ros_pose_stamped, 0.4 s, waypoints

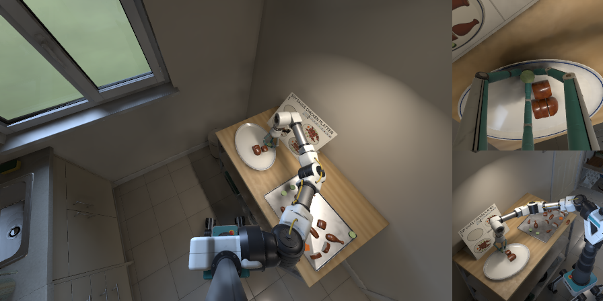R 664 -359 25, -1 2 -100, -83 56 2, 30, tips 0 -22 199, 19 11 200, -17 11 200. Base. Camera 64 -12 1036, 49 -1 -87, -4 -100 0
pose: {position: {x: 0.6643, y: -0.3594, z: 0.0247}, orientation: {x: -0.469, y: 0.883, z: 0.010, w: 0.002}}
gripper: {position: 0.0304}
thumb: {thumb_x: 0.0000, thumb_y: -0.0224, thumb_z: 0.1992}
index: {index_x: 0.0189, index_y: 0.0106, index_z: 0.1998}
middle: {middle_x: -0.0173, middle_y: 0.0113, middle_z: 0.1997}
base: {forward: 0.0000, left: 0.0000, turn_left: 0.000}

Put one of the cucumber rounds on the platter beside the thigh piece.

pose: {position: {x: 0.6646, y: -0.3598, z: 0.0254}, orientation: {x: -0.469, y: 0.883, z: 0.010, w: 0.001}}
gripper: {position: 0.0371}
thumb: {thumb_x: 0.0000, thumb_y: -0.0257, thumb_z: 0.1994}
index: {index_x: 0.0215, index_y: 0.0121, index_z: 0.1992}
middle: {middle_x: -0.0200, middle_y: 0.0127, middle_z: 0.1991}
base: {forward: -0.0001, left: 0.0002, turn_left: 0.000}
